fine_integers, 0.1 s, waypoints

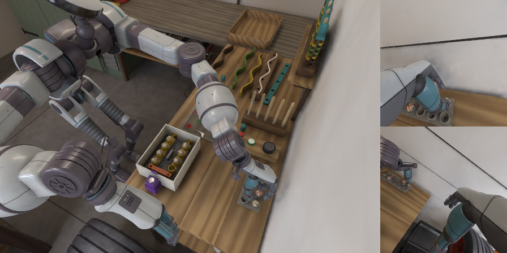R 751 -484 284, -1 0 -100, 100 0 -1, 119, tips 21 -14 152, 30 130 154, 6 130 155. L 1006 -203 83, 17 -29 -94, -87 -50 0, 18, tips 21 -31 153, 23 -85 155, 8 -54 93. Base. Camera 930 -586 880, -29 56 -78, 90 44 -2
75054,-48417,28357,-22178,-22215,137,11900,2133,-1357,15192,2992,12960,15360,576,13029,15451,100586,-20283,8321,25420,-14755,4461,1809,2097,-3096,15337,2288,-8476,15468,846,-5414,9307,0,0,0

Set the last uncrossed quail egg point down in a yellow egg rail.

75045,-48430,28357,-22211,-22214,10,11900,2125,-1353,15192,2996,12954,15362,572,13023,15453,100723,-20252,4138,25221,-14588,4662,1790,2113,-3114,15334,2277,-8495,15466,828,-5386,9255,-13,-45,-6
